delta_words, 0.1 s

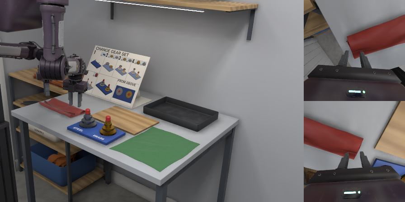R -356 612 1521, -5 100 2, 97 5 -25, 35. L -540 612 1665, 3 100 -4, 46 -5 -89, 35. Base. Camera 674, 2 36 93, 100 -5 0

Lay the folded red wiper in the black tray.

R right 1 cw 13 L up 1 away 2 ccw 13 B500500500
